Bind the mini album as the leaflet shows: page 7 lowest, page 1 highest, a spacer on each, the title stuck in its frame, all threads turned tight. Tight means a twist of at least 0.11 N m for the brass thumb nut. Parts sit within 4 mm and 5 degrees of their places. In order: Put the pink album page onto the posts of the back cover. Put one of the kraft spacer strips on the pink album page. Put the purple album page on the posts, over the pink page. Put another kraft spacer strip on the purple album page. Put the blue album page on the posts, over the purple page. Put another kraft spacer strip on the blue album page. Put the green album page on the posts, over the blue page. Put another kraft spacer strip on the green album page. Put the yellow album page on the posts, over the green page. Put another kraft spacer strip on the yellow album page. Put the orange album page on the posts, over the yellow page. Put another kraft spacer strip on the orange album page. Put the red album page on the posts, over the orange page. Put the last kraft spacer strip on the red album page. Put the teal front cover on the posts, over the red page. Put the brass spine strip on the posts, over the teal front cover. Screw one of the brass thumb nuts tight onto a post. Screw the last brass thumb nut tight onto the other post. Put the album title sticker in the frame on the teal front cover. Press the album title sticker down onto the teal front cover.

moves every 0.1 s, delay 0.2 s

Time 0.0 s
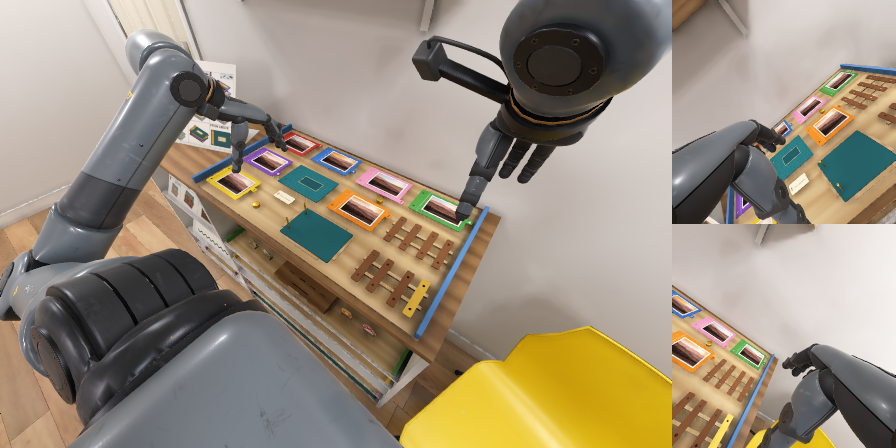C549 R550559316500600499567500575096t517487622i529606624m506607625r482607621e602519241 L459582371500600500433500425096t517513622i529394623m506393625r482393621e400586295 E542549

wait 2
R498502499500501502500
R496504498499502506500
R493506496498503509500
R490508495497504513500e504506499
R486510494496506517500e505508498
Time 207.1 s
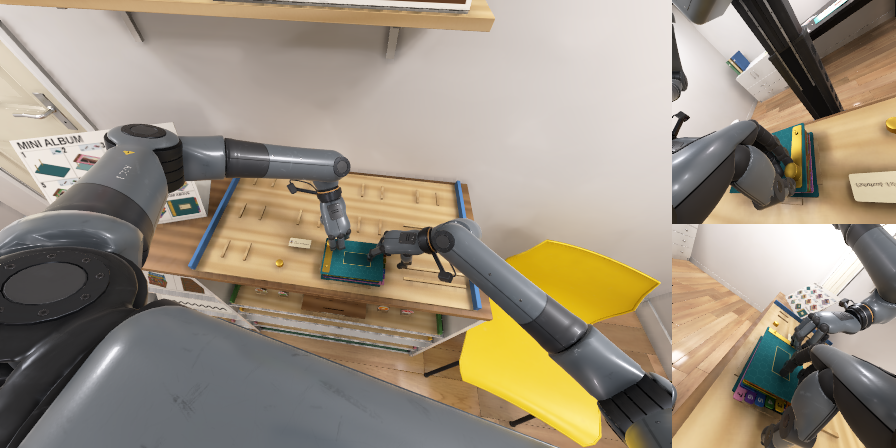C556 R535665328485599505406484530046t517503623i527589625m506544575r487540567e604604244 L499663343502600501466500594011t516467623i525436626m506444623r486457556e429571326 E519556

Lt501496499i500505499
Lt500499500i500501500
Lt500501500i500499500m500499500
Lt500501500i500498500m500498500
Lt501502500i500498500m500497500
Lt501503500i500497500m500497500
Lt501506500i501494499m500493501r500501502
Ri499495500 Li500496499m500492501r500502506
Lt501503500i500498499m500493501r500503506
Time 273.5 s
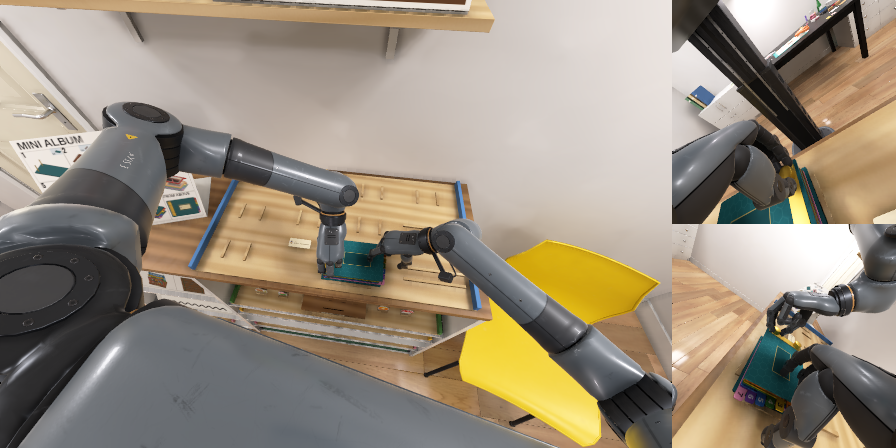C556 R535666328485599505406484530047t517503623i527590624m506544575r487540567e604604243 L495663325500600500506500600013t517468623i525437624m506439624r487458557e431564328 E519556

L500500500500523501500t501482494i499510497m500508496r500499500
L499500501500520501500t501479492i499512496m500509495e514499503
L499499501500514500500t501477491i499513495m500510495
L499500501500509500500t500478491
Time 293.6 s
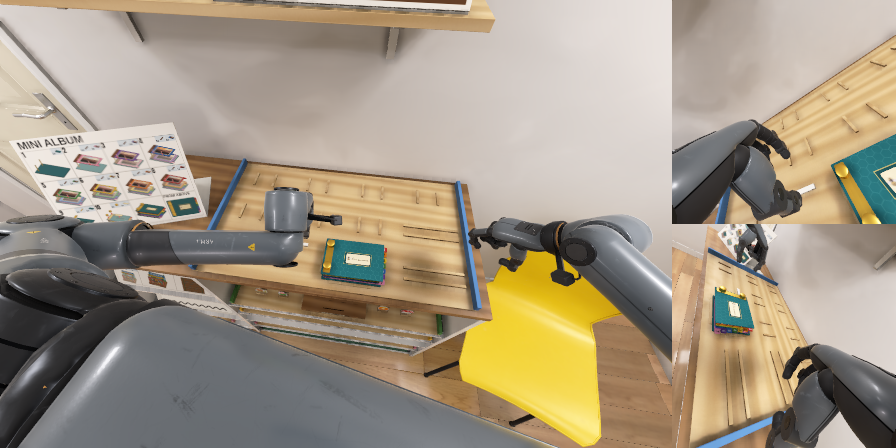C556 R592640320501600499439501579028t517516608i527577609m506544575r487540567e622583215 L482640342498600498505498400028t517484623i526423625m506456575r487460566e396585294 E519556

hold
hold
hold
hold
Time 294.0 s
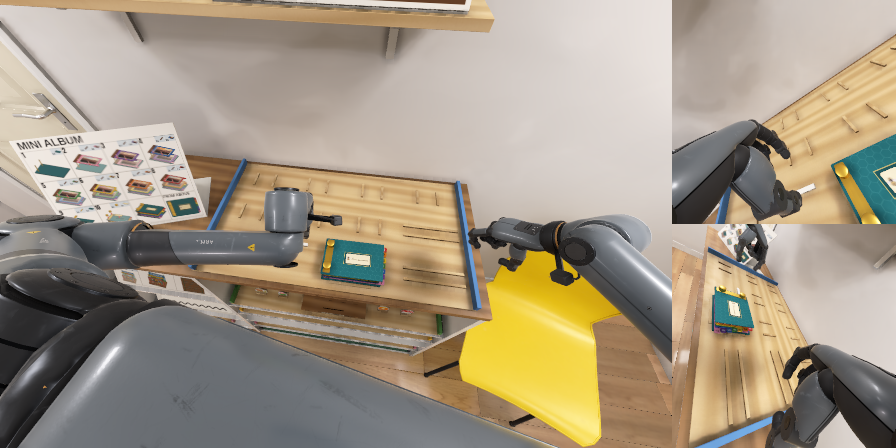C556 R592640321501600499439501579028t517516608i527577609m506544575r487540567e622584216 L482640342498600498505498400028t517484623i526423625m506456575r487460566e396585294 E519556

hold
L500500500
hold
hold
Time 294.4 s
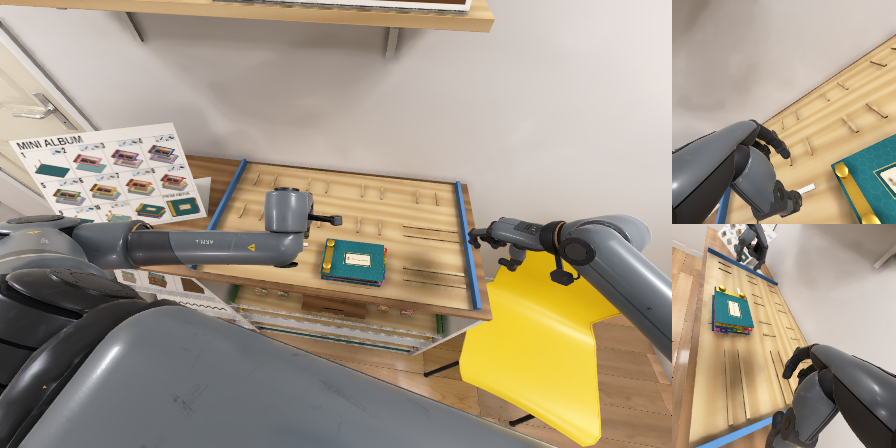C556 R592640321501600499439501579028t517516608i527577609m506544575r487540567e622583216 L482640342498600498505498400028t517484623i526423625m506456575r487460566e396585294 E519556

hold
hold
hold
hold
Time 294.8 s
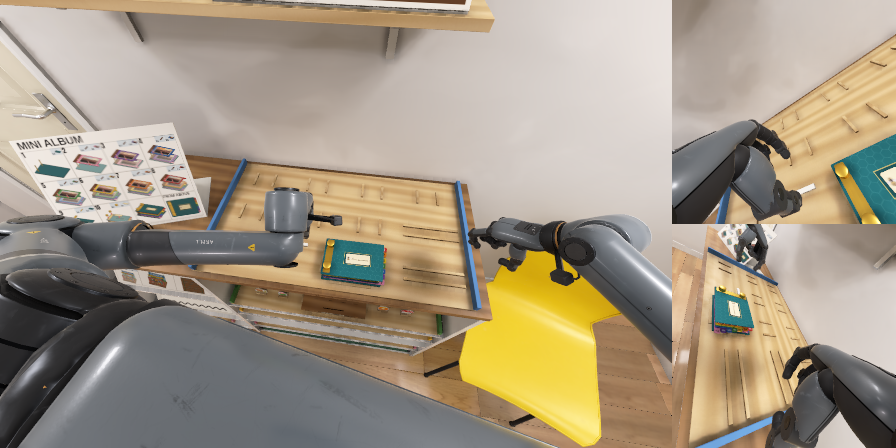C556 R592640321501600499439501579028t517516608i527577609m506544575r487540567e622584216 L482640342498600498505498400028t517484623i526423625m506456575r487460566e396585294 E519556

done
